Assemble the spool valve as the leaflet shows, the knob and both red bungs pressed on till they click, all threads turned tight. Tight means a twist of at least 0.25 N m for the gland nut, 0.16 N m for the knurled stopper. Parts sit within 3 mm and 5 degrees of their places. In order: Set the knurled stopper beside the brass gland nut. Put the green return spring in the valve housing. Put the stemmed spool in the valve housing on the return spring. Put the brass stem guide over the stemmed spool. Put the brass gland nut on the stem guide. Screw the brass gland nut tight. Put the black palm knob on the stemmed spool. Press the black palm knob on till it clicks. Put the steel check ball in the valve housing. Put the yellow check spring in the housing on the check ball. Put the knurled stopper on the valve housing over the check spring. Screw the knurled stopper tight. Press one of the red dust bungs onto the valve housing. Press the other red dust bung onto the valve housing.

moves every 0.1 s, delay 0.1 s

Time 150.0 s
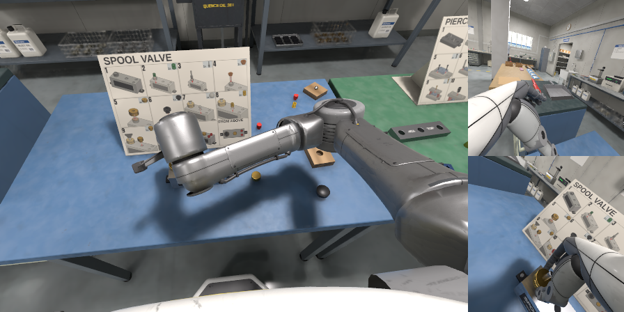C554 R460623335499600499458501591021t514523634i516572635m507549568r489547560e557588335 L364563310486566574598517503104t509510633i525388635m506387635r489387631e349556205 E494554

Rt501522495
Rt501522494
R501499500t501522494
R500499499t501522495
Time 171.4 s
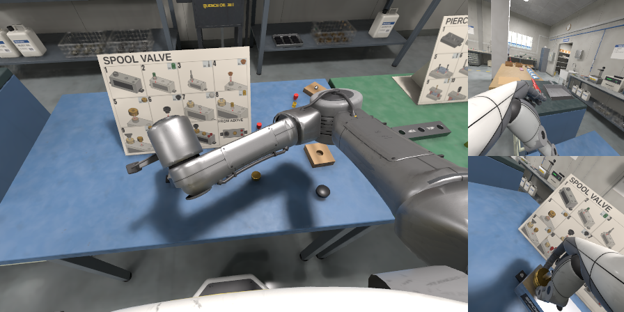C554 R460624335500600499460501592020t514524634i518573635m507548568r489546561e556582337 L364562309486566574598518503104t509510633i525388635m506387635r489387631e349556205 E494554

Rt500521495
Rt500516496i501486496
R502499500t500505499i500495499
R502499501501496500500t500499500i500501500
R502499501501478500500
R502499500500460500500i500501500
R502499499500451500500t500501500i500501500e536472507
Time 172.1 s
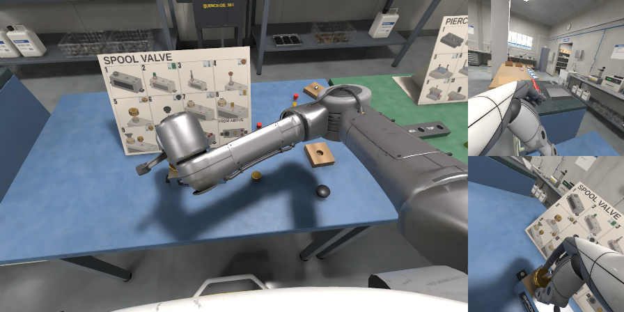C554 R460624335501600500434500575024t514521634i518575635m507548568r489546561e564578339 L364562310486566574598517503104t509510633i525388635m506387635r489387631e349556205 E494554

R501499497499448501500t500500499i500501500
R500499497499448501500t500499500i500501500
R501498497499449501500
R502498498498454501500
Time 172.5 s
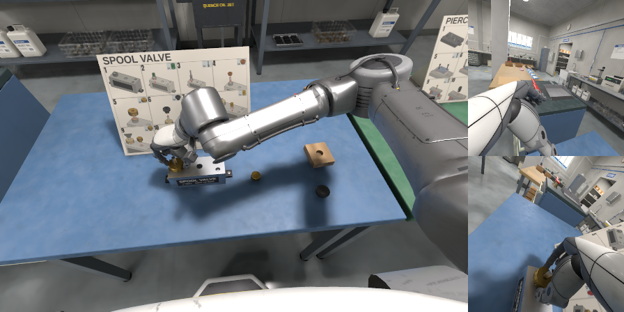C554 R460624334502600501401502516025t514521634i518577635m507548568r489546561e571566341 L364562309486566574598518503104t509510633i525388635m506387635r489387631e348556205 E494554

R501497499498459501500
R501497500499460501500i501499500e479474504
R501497499499459501500i501498500e481511501 Le500499501
R502497497498457500500
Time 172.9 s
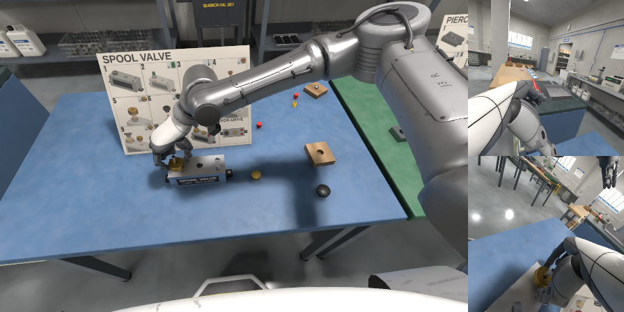C554 R460623335501600502411501454026t514521634i518577635m507548568r489546561e566546344 L364561309486566574598517503104t509510633i525388635m506387635r489387631e349555205 E494554

R502498497499453500500
R502500496499450500500i500497499
R501499497499449499500
R501499498499452499500e449502494
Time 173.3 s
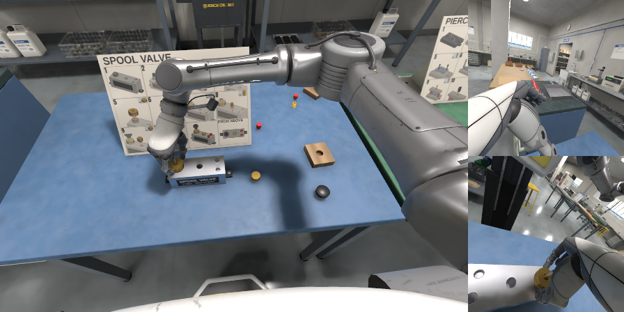C554 R461624334499600500473500404025t514521634i518576635m507548568r489546561e548558343 L364562309486566574598518503104t509510633i525388635m506387635r489387631e349556205 E494554

R501498498500470499500
R501498499500489499500
R502499499i500501500
hold
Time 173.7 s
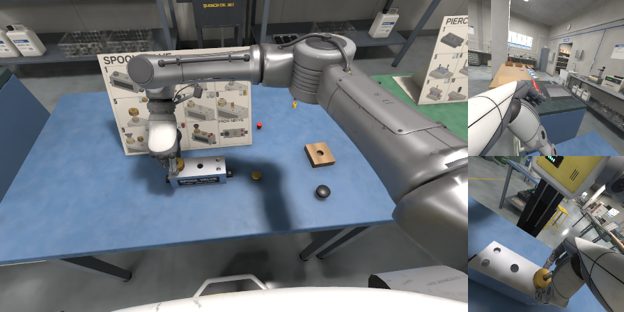C554 R461624334499600500499500400025t514521634i518576634m507548568r489546561e541557342 L364562309486566574598518503104t509510633i525388635m506387635r489387631e349556205 E494554

Rt500502500i498503501m500499512r500497511
Rt501505500i498499501
Rt501505500
R502499499500501500500t500501500i499496500
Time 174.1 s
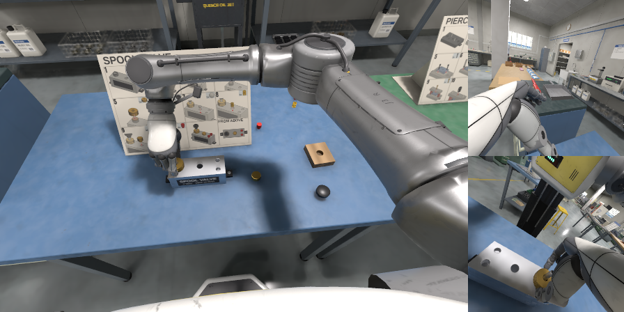C554 R461624334500600500499500400023t514522634i516577635m507547578r489543570e540557342 L364562309486566574598517503104t509510633i525388635m506387635r489387631e349556205 E494554

Ri500495500
R502500498i500495500
R502500499500501500500t501507499i501495499r500500499
Rt502516497i502489497m500500498r500500497
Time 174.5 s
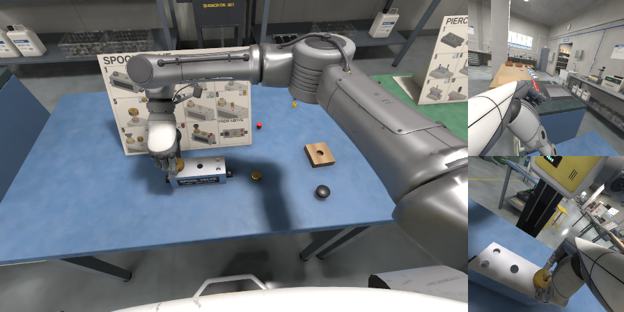C554 R461623334500600499498500400022t514522634i516574636m507547579r489543571e541557342 L364562309486566574598518503104t509510633i525388635m506387635r489387631e349556205 E494554

R502500499501504500500t502524494i503482494m500500497
R501500499501521500500t502524494i502480494r500500497
R501500499500539501500t502524494i502480494m500500497r500500497
R501500500500548501500t502523494m500500497r500500497e545496504
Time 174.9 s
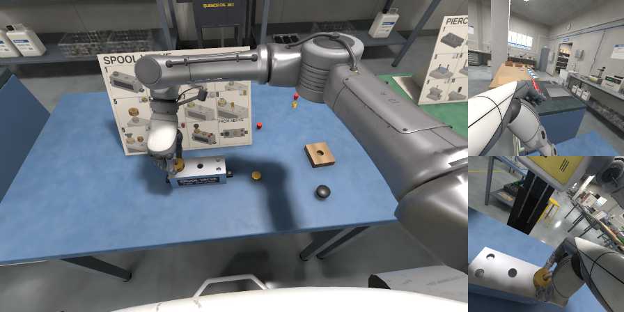C554 R461624334501600500476501403020t514524634i516573635m507547576r489543568e545557343 L364562309486566574598517503104t509510633i525388635m506387635r489387631e349556205 E494554

R501500500500550501500t502523494m500500497r500500497
R500500501500548501500t502522495m500500497r500501497e536482502
R500500501500545501500t502522495m500500497r500501497
R501500501501543501500t502522495m500500497r500501497e525492499 Le500501502
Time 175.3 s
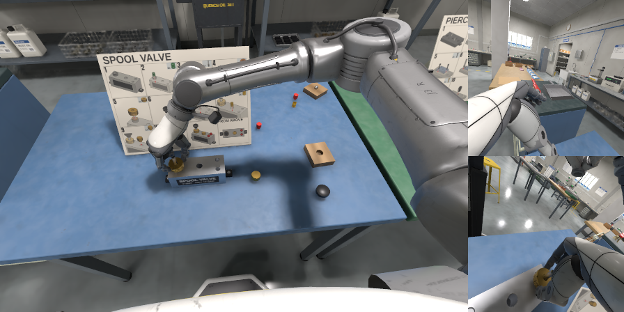C554 R460623334502600500413502450019t514525634i516574635m507548572r489544564e564548344 L364561309486566574598518503104t509510633i525388635m506387635r489387631e348556205 E494554

R501500501501542501500t502522495m500500497r500501497e524515497
R501500500500542502500t501522495m500501497 Le500495498
R501500501500546502500t501522494r500501499e513550492
R501500502501550501500t501522494r500502499
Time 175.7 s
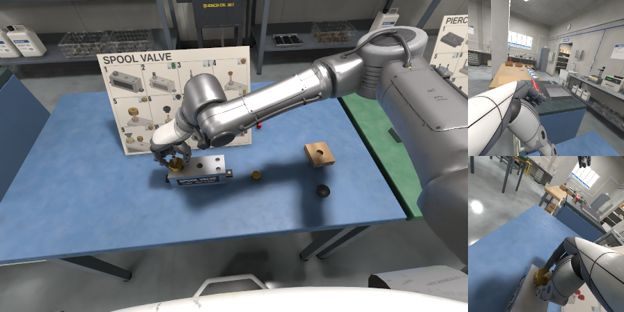C554 R460624334501600499401502513020t514525634i516574635m507548568r489545561e572562342 L364562310486566574598518503104t509510633i525388635m506387635r489387631e349556205 E494554

R501500502502552501500t501521494
R502500502502552501500t501521494
R502500502501552500500t501522494e464530493
R502500502501547499500t501522494
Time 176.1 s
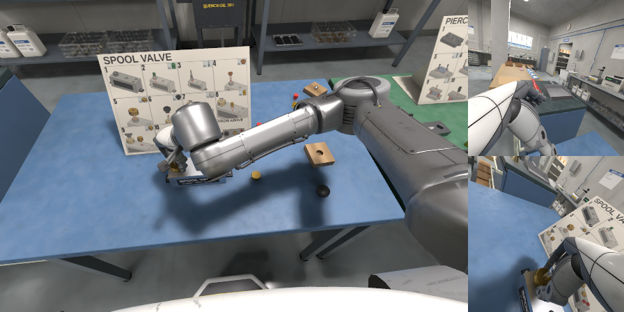C554 R460624335499600498439501579020t514525634i516573635m507548568r489547560e563579339 L364562310486566574598517503104t509510633i525388635m506387635r489387631e349556205 E494554

R502499501502528499500t501522494
R503499501t501523494i503480494
Rt501523494
Rt501523494
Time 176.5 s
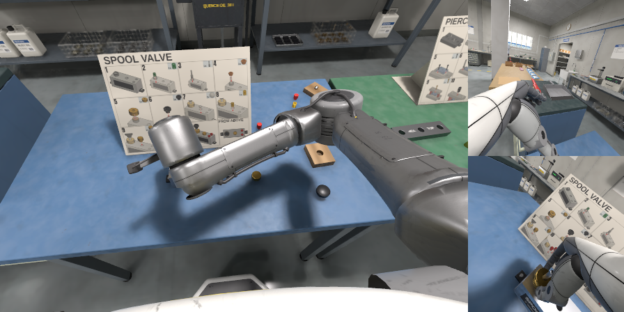C554 R460624335500600500460500592020t514524634i517573635m507548568r489547560e556583337 L364562310486566574598518503104t509510633i525388635m506387635r489387631e349555205 E494554

R502499501t501523494
R501499500t501523494
R500499499t502523494
Rt501523494
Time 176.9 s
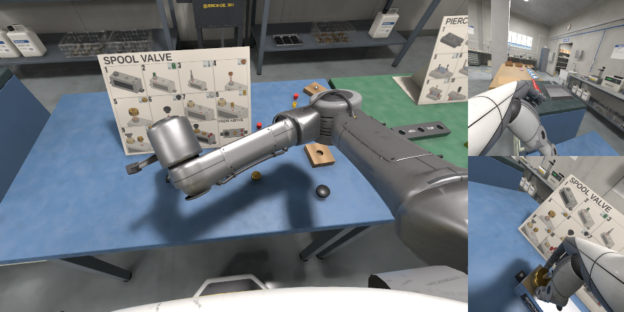C554 R460624335500600500461500592020t514524634i516573635m507548568r489547560e555583337 L364562310486566574598518503104t509510633i525388635m506387635r489387631e349556205 E494554

Rt501523494
Rt501521495i503482495
Rt501523494i503480494
Rt501516496i502486496
Rt500505499i500496499
R500500500500495500500t500499500i499500500
R500500499500476500500i500501500e521487505
